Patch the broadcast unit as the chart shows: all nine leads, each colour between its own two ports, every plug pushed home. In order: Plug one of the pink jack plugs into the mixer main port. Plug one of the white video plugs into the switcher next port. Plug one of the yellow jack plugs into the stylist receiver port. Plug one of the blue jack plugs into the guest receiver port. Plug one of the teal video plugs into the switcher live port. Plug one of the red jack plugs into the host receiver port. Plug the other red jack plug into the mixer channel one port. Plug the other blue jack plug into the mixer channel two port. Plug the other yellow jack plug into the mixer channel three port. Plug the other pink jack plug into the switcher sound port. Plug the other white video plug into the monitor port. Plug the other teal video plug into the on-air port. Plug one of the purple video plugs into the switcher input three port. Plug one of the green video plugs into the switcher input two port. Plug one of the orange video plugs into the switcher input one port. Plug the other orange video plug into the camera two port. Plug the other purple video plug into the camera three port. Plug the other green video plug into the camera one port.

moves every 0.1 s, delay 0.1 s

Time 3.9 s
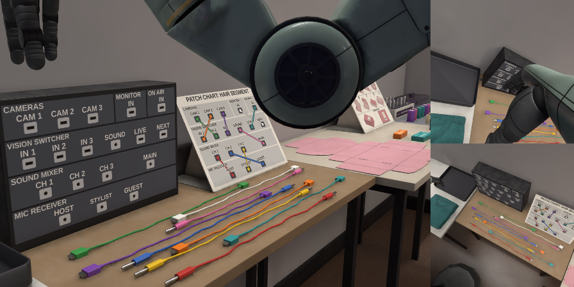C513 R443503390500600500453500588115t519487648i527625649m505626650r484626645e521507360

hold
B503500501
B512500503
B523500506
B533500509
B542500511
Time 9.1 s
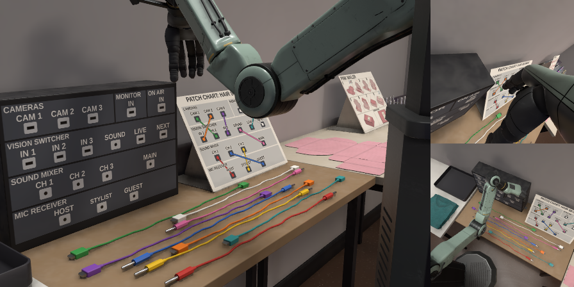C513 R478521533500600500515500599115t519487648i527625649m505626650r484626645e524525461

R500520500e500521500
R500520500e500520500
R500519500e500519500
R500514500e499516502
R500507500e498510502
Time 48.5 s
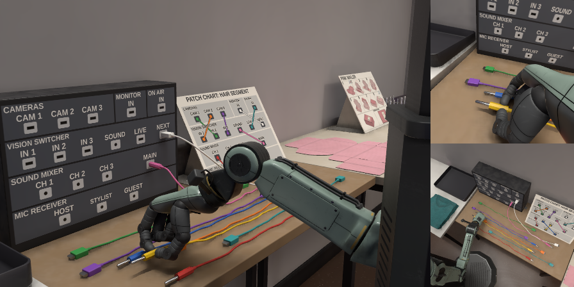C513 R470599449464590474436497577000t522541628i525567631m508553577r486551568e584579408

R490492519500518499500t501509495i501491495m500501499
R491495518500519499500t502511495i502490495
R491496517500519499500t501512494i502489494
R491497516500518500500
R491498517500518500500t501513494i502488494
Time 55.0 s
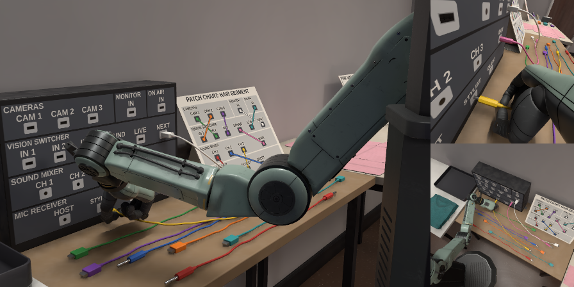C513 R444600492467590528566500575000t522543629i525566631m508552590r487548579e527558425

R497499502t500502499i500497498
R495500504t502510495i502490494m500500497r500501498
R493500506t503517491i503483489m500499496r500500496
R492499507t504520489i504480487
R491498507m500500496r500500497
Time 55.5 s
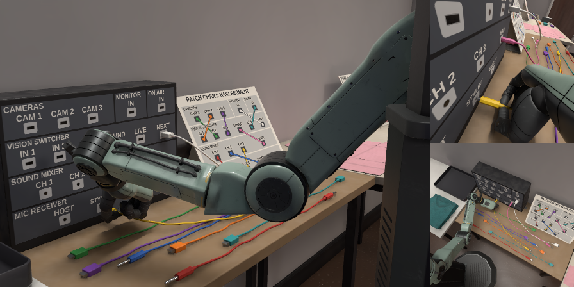C513 R443600493468590528566500575000t521546627i526564630m508552587r487549577e526557426

R491498506500500500500t505518491m500500496r500500497
R491498506i504482488m500500496r500500497
R493498505m500500496r500501497
R494498504m500500496r500501497
hold
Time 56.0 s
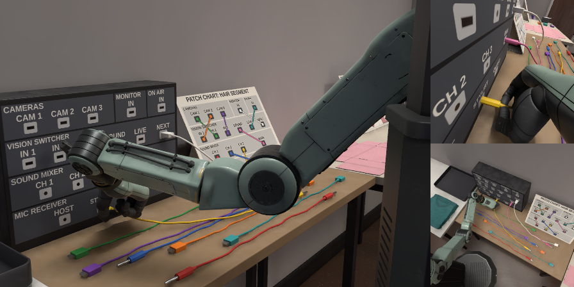C513 R441600495468590529567500575000t520547627i525564630m508552581r487549572e523555427

Rm500501497r500501497
hold
R495498504t505517491
R497499502t504511494i502488492m500500502r500500502
R500499500500500500500t503499499i500502498m500497505r500499506
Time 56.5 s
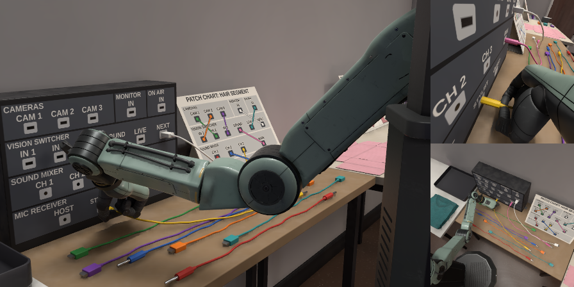C513 R441600495468590529567500575000t520547627i525564630m508553577r487550569e524555427

Rt503491502i499511500m500500511r500499507
R499499501t501490503i496512501m499501510r500499507
Rt501490502i497511501r500499506
R502499499t500496501i498504501
R504493497i499500500m500500501
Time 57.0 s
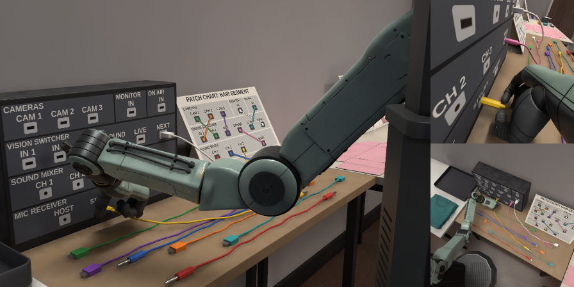C513 R441599495468590529567500575010t522536629i524577631m507553589r487548579e524556427

R507487494t500501500
R510485491500497500500
R512486488500493500500
R512491488500489500500
R510494488500485500500
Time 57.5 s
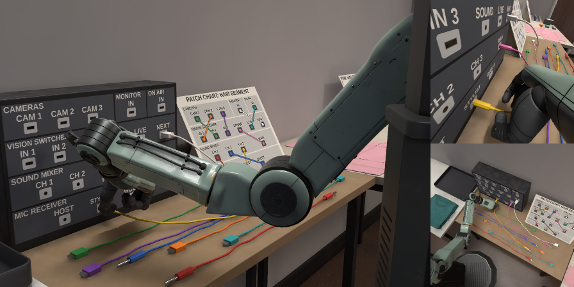C513 R446593490465590526561500579009t522536629i523577631m508553589r487548580e532562424

R509497489500483500500
R508498490500483500500
R507499490500483501500
R507499490500482501500
R507500490500482500500
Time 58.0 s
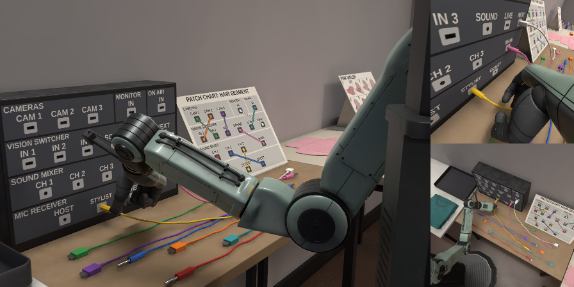C513 R450591484459590515535500594009t522536629i523577631m508553589r487548580e544569421

R507500490500483500500
R507500490500483501500
R507500490500482501500
R507500490500482501500
R507500490500483501500
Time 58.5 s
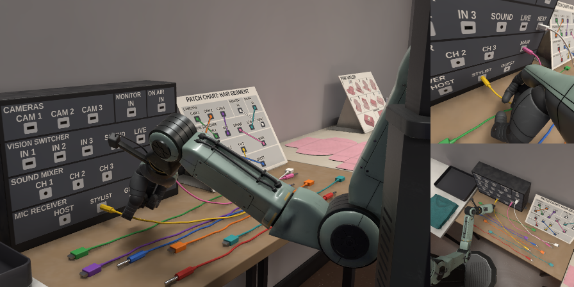C513 R454591478456590500501500600009t522536629i523577631m508553589r487548580e557574419

R507500489500483501500
R507500489500483501500
R507500489500482501500
R508500489500482501500
R508501489500483501500
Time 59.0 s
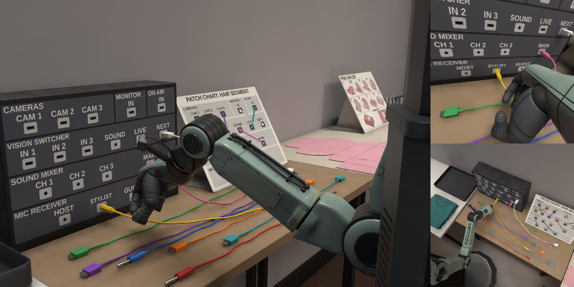C513 R458591470458589485464499593009t522536629i523577631m508553589r487548580e568577417

R507501489500483501500
R508502488500482501500
R508503488500482502500
R508504488500483502500
R508506489500484501500
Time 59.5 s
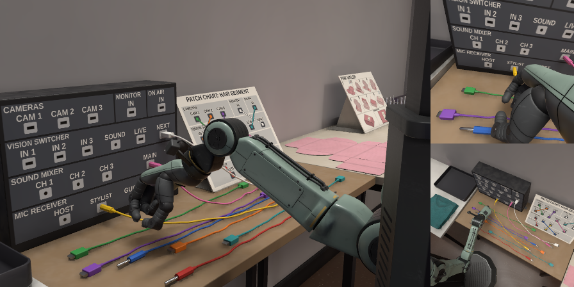C513 R463592463463589472435497576009t522536629i523577631m508553589r487548580e573578416

R507511491499487501500
R505514493499491501500
R503510497
R501503499500499500500
hold
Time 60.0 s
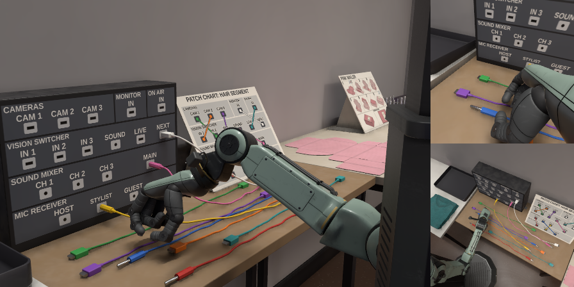C513 R466597459468588465422496563009t522536629i523577631m508553589r487548580e576578415

hold
R495507495
R490514491
R491515492
R494514495
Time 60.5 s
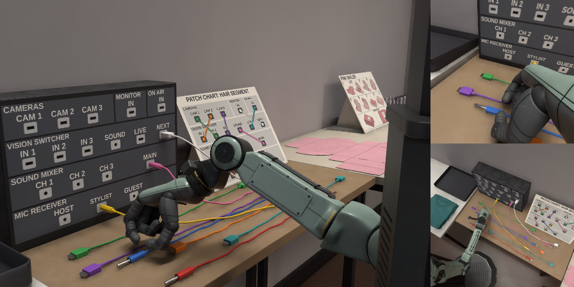C513 R462602456468588465422496563009t522536629i523577631m508553589r487548580e576578415

R497513497
R499511499i500498500
R500508499t500504500i501495500
R500504500i501495500
Ri500494500
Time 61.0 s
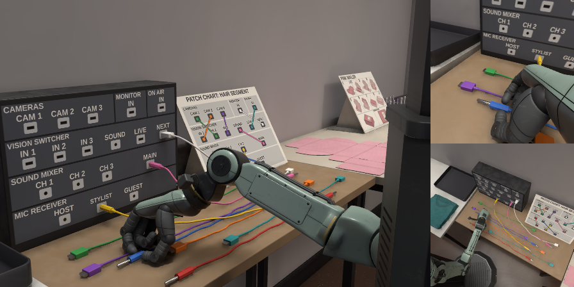C513 R462606455468588465422496563005t523539628i524573631m508553589r487548580e576578414

Ri500495500
Ri501495500
R500503500500499500500t498497500i500499499
Rt499503499i501494497m500500498r500500498
Rt500508497i502490495m500500496r500500496
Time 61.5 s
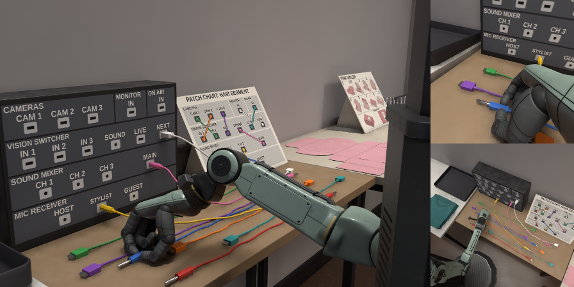C513 R461606456468588465422496562002t524539628i524569631m508553589r487548580e576578414

R500502500t500512495i502487493
Rm500500496r500500496
Rt500512495m500500496r500500497
Rr500500497
Ri502488494m500500496r500501497
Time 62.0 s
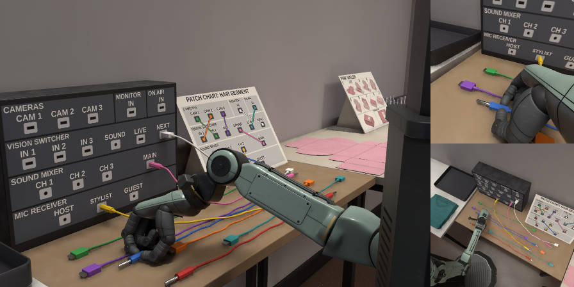C513 R461606456468588465422496562000t524540628i525566630m508553583r487548574e576578414

R500500500m500500496r500501497
R500491501
R500480502500502500500t500512495m500500497r500501497
R499476509500508500500t500509497i502491496m500501497r500501497
R499481515499513499500t500508497i501492496
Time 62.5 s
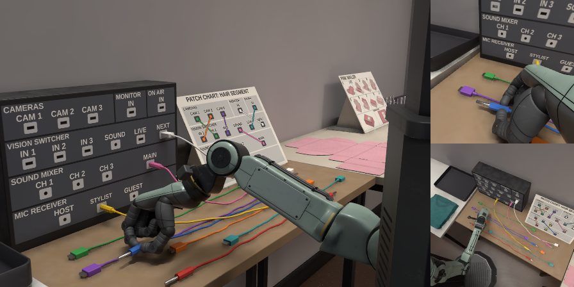C513 R461600457466588467426496567000t522540628i525566631m508553577r486550569e575578415

R499487518499516499500t501509496i502491495r500501498
R498491519500518499500t501510495i502490494r500502499
R499494519500518499500t501512495i502489494r500501499
R500496519500518500500t502513494i503488493
R500497519500518500500
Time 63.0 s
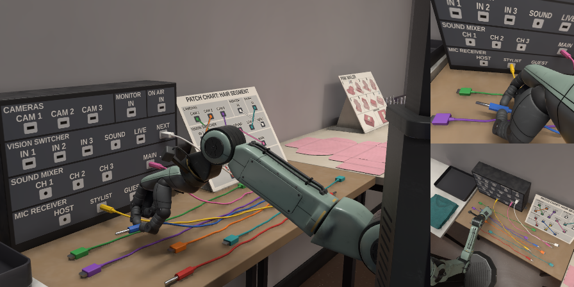C513 R460595469458588478452498588000t522541629i526566631m508554576r486552567e572578416

R500498519500518499500
R501498519500518499500t501511495i497489494
R501498518500518500500t502513493i496489493
R502499518500518500500i497488493
R502499519500518500500t503513493
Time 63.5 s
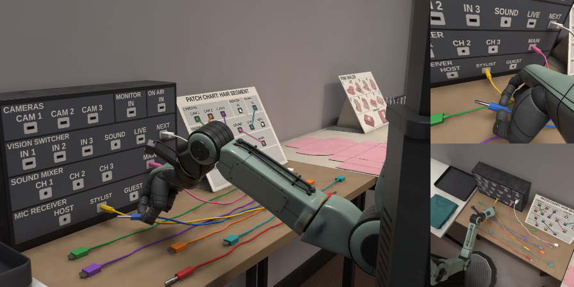C513 R461594479453588492481499598000t522540629i526566631m508554576r486552567e568577417

R503500518500518499500i503488493
R503501518500518499500
R503500518500518500500
R503501518500518500500
R503501518500518500500t502512494i498489493
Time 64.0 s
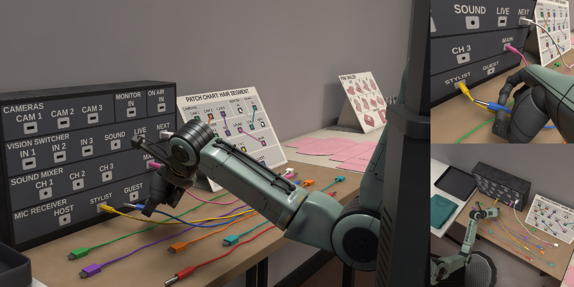C513 R462594490453588508516500599000t523540629i529566631m508554576r486552567e562575419

R504502519500518499500t502513494i498488492
R504502519500518499500
R503503520500519500500
R502505521500518500500
R499505522500517499500
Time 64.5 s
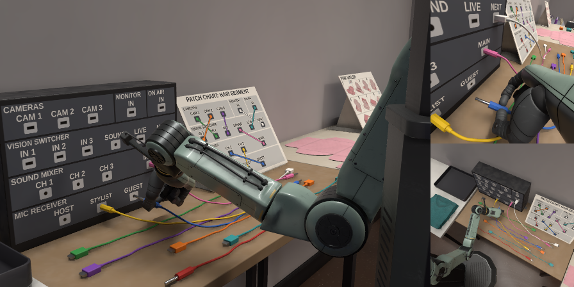C513 R464596503459588525553501585000t523541629i527566631m508554576r486552567e549571425

R494506522500513499500
R491506520501508500500
R494503511501504500500
R499500503
R501499500500500500500t502511495i500489494
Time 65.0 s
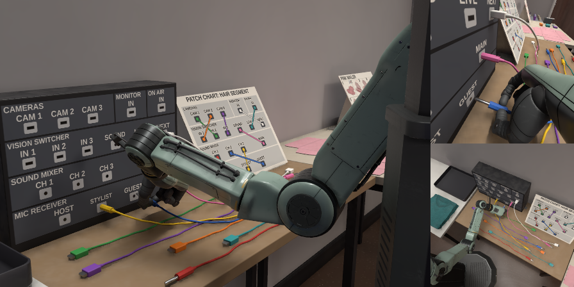C513 R462598511464588531565500576000t523541629i527566631m508554576r486552567e541566430

Rt502507497i499493496m500501499
Rt502506497i500494496
Ri501495497
hold
hold
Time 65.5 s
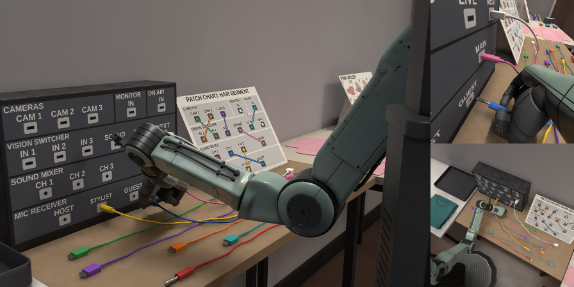C513 R462598511464588531565500576001t524540629i525566631m508555575r486552567e541566430

R498499501497498497500
R496498502494497493500
R496498503495497494500i501494496
R497499502496497495500i501494497
R497499503
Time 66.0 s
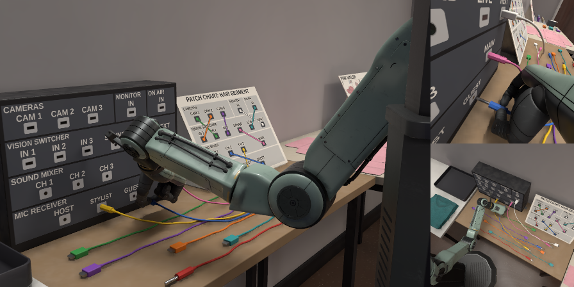C513 R460598512471593522561500579001t524540629i525566631m508555575r486552567e537563433

R496499504
R495500504
R495500504
R497499503
R499499501
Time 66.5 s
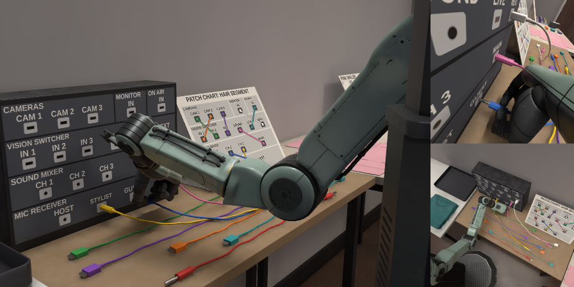C513 R458598514471593522561500580001t524540629i525566631m508555575r486552567e534560435

hold
hold
R497500502t501508496i502492495m500499501r500500501
R494500505501500501500t501509496i502491495
R494500506t501510496i502490494
R494500505t501508497i501491496
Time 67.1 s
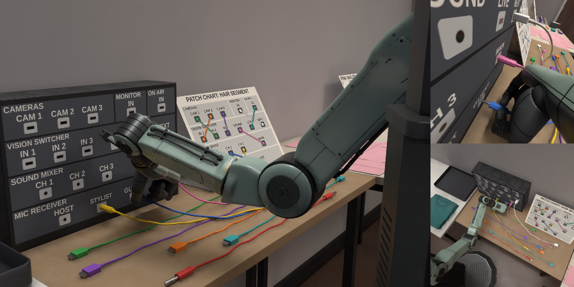C513 R457598515471593523561500579001t523540628i525566631m508554576r486552568e533559436

R495500503500500501500t500503499i500497499
Rt501500500i500501500
Rt501499500
Rt501498500i500501500
Ri500501500
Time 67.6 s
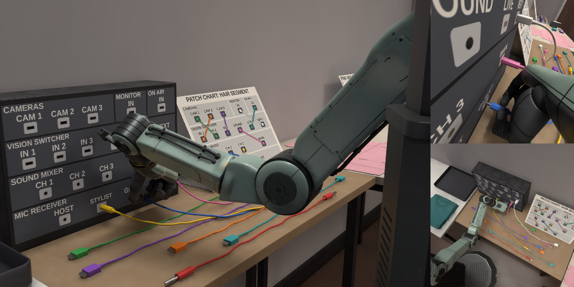C513 R455598516470593523561500579002t523540629i524568631m508554576r486552568e532559436

Rt500496500i500503500
Rt500494500i499509499m500499504r500499503
Rt499496500m500500507r500497507
Rt499500500i499505500m500500507r500497508
Ri500501500m500500507r500499507
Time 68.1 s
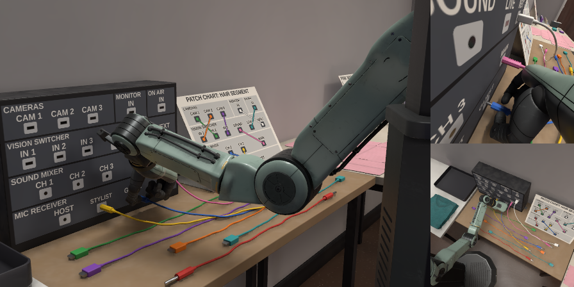C513 R455598516470593523561500579011t523534629i524576630m508553581r487549573e532559436

Rt500503500i500499500m500499506r500500505
R501500499m500499505r500500503
R504500497m500500503
R506501495
R508503492
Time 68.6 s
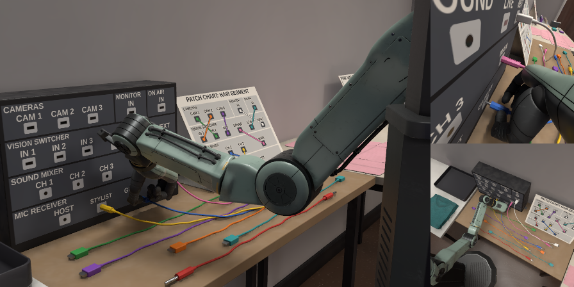C513 R456598515470593523561500579008t522537629i524576631m508552589r487549579e534560435

R510504490i500498500
R509503492t500503500i501495500
R506502495
R502501498t500503500i501495500
Rt500503500i500495500
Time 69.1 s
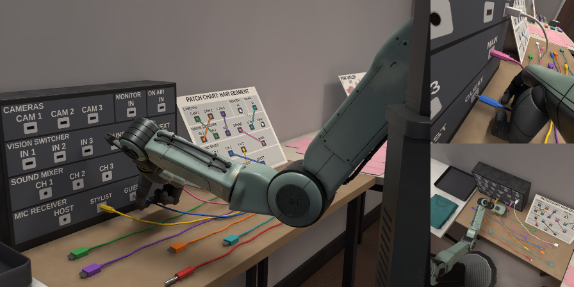C513 R460599512470592523561500579003t523540629i524571631m508552589r487549579e537563433

R499500501i500495500
Rt499503500i500495500
R499500501t500504500i501495500
R499500501t500504500
R497500502t500500499i500499499
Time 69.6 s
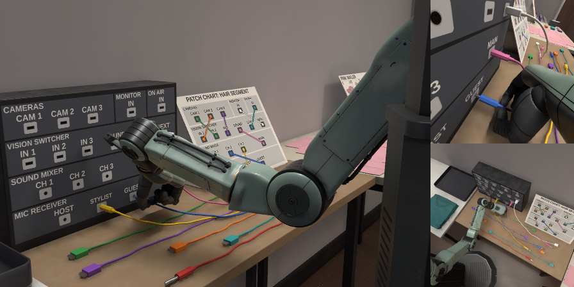C513 R460599512470593523561500579000t522543629i525565631m508552589r487549579e537563433

R495500504t501508496i501491495m500500498r500500499
R493499505t503516491i503484490m500500496r500500496
R492499506t504521489i504480487
R491499506m500500496r500500496
R490499506t504519490m500500496r500500497
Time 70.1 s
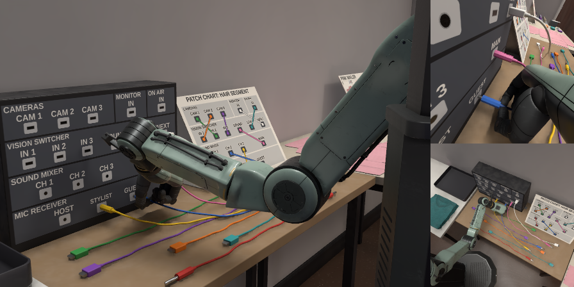C513 R458600513470593523561500579000t521545627i525564630m508553586r487549576e535561434

R491498505m500500496r500500497
R493498504m500500496r500501497
R494498503m500500496r500501497
hold
Rm500500497r500501497
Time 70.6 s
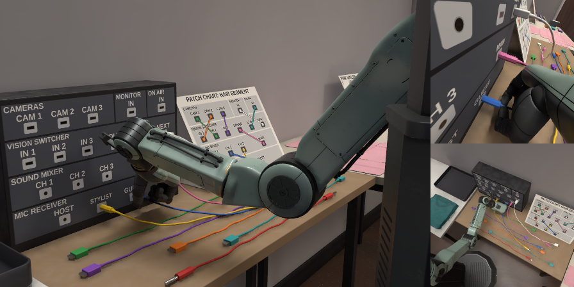C513 R457600514470593523561500579000t521546627i525564630m508553579r487550571e533560435

hold
Rt504518490i504481488m500501498
R497499501t503512494i502488492m500500502r500500502
R499499500500500500500t502500499i500501498m500500507r500499506
R500499500t501492502i498511500m500499511r500498510
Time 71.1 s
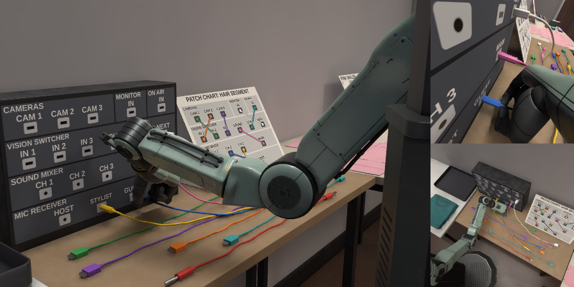C513 R457600514470592523561501579000t521546627i526565631m508553578r487550570e534560435

R500499501t501490502i498512500m500499509r500498508
Rt500491502i497511501m500500506r500499505
R502499499t500496500i499504500r500500502
R504493497
R507486494t500498500i500501500
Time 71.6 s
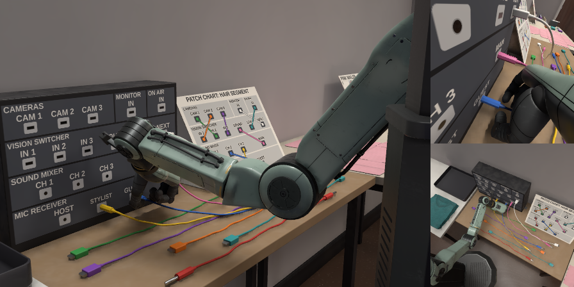C513 R457599514470593523561500579010t522536629i523578631m508552589r487548579e534561435

R512481490500497500500t500497500i500502500
R516479486500493500500
R518478485501488501500t500499500i500502500
R519479484501484501500
R519483485500483500500
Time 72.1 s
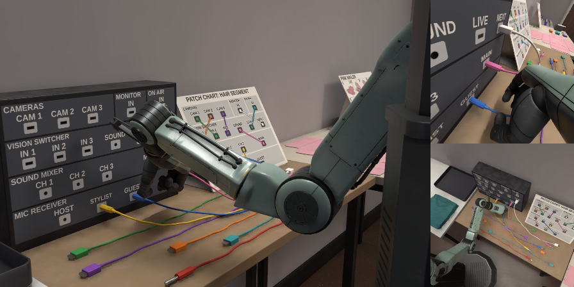C513 R465588507466592519549500587014t522533629i523580630m508552589r487548579e546568429

R518487487500482500500
R518490488501481501500
R518492489501482501500i500499500
R518494488500482501500
R519495488500482501500
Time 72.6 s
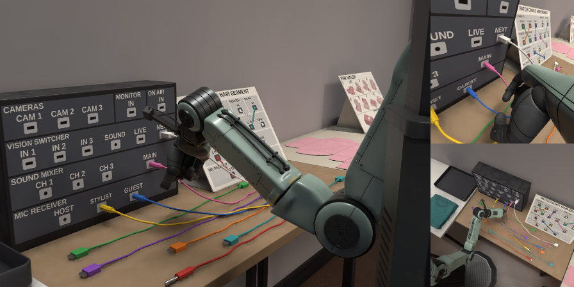C513 R474581500461592509520499598014t522533629i523580631m508552589r487548579e558573425

R520497489500482502500
R521499489499482502500
R521500490500482501500
R521502490500482501500
R522504489500482502500
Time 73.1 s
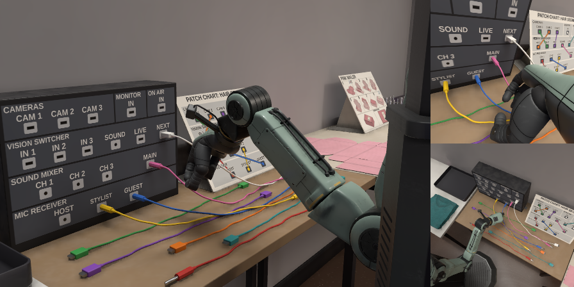C513 R485580493458591494484499599014t522533629i523579631m508552589r487548579e572577420

R522505489500482502500
R523506489499482501500
R523507489499482501500
R524510489500482502500
R524513489500482502500
